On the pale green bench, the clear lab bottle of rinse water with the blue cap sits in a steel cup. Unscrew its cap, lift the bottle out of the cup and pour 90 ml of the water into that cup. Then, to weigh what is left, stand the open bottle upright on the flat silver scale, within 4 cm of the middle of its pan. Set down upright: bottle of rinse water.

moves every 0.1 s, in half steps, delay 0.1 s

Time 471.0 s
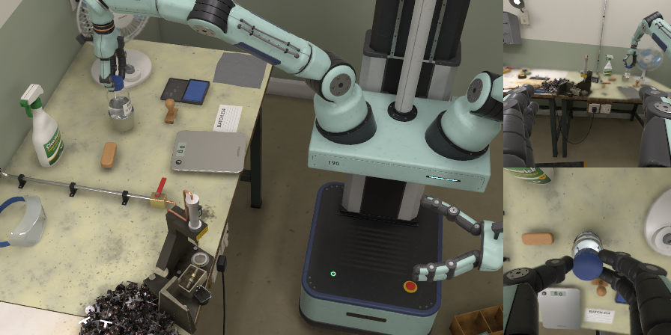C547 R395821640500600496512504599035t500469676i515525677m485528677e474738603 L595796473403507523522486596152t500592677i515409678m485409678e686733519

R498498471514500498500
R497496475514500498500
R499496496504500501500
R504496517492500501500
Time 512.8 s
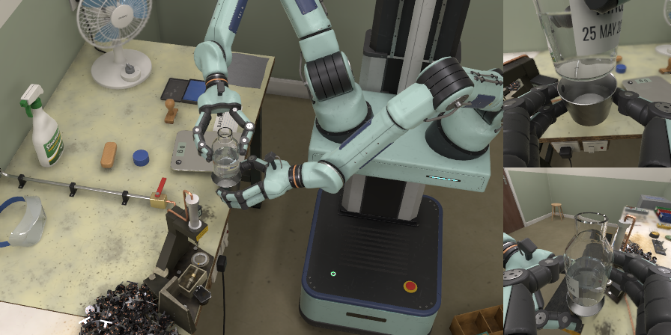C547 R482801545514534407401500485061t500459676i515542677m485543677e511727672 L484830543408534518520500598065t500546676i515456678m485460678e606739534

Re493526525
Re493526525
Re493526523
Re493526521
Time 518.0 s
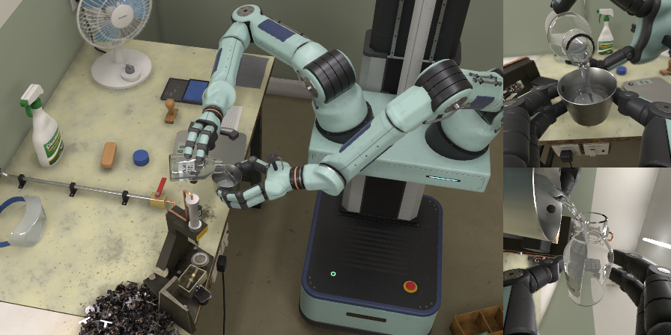C547 R462813543481497402508400501061t500459676i515541677m485543677e496812697 L484831543407531518520501598065t500546676i515456678m485460678e605741534

hold
hold
hold
hold
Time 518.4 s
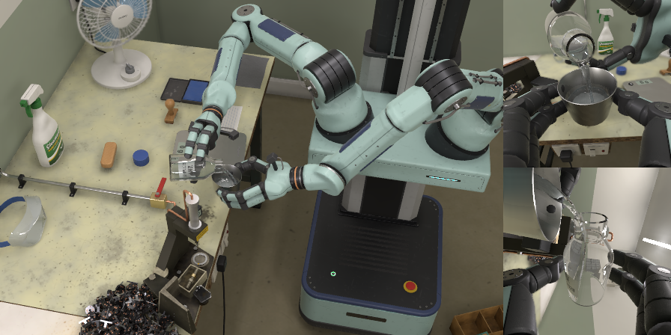C547 R462813543481497402508400501061t500459676i515541677m485543677e496812697 L484831543407531518520501598065t500546676i515456678m485460678e605741534

hold
hold
hold
hold
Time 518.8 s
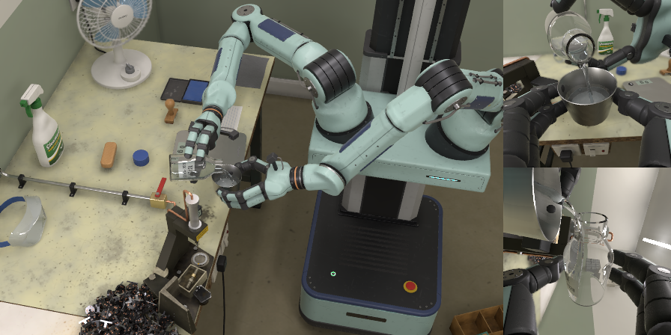C547 R462813543481497402508400501061t500459676i515541677m485543677e496812697 L484831543407531518520501598065t500546676i515456678m485460678e605741534

hold
hold
hold
hold
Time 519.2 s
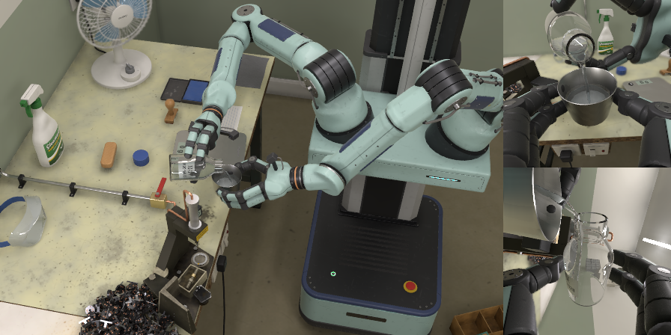C547 R462813543481497402508400501061t500459676i515541677m485543677e496812697 L484831543407531518520501598065t500546676i515456678m485460678e605741534

hold
hold
hold
hold
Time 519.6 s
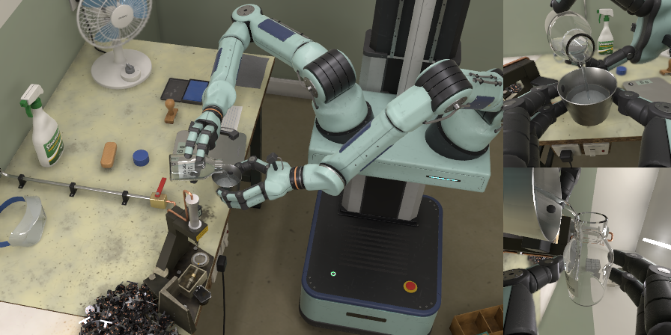C547 R462813543481497402508400501061t500459676i515541677m485543677e496812697 L484831543407531518520501598065t500546676i515456678m485460678e605741534

hold
hold
hold
R500500500501500494500
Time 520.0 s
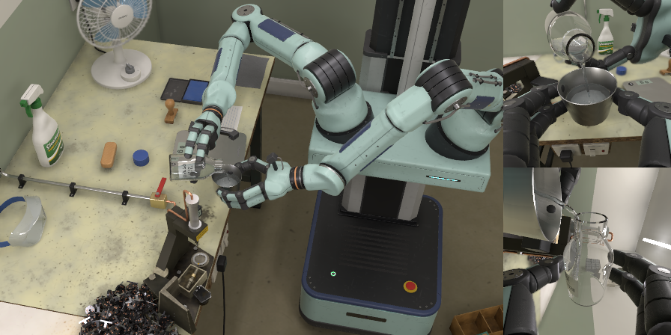C547 R462813543481497402508400501061t500459676i515541677m485543677e496812697 L484831543407531518520501598065t500546676i515456678m485460678e605741534

R498504500502500484500
R496506499503500476500
R494506499503500474500
R496502499503500474500
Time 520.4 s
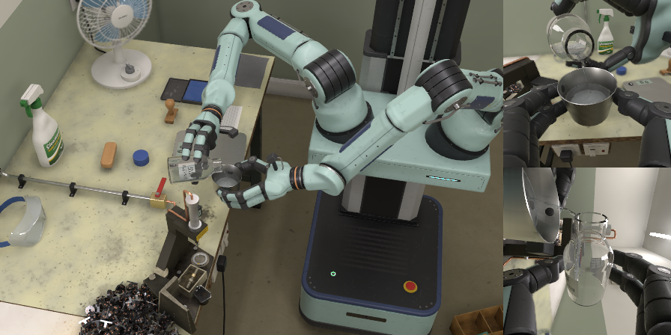C547 R461814542481502402492400499061t500459676i515541677m485543677e495807697 L484831543407531518520501598065t500546676i515456678m485460678e605741534

R496500499503500474500
R496498499503500474500
R496498499503500474500
R496496499504500470500
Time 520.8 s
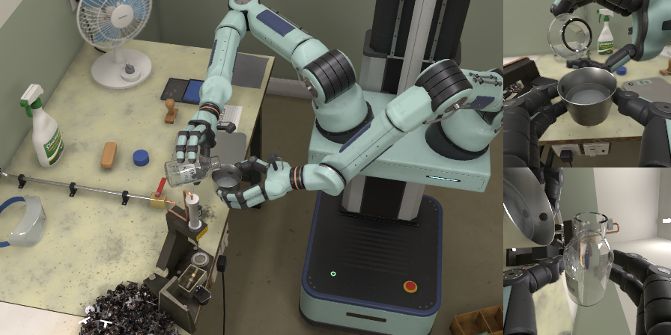C547 R460815542483509402470405496061t500459676i515541677m485543677e493799696 L484831543407531518520501598065t500546676i515456678m485460678e605741534

R496492499504500466500
R498488500504500466500
R500484500505500464500
R502486500504500472500
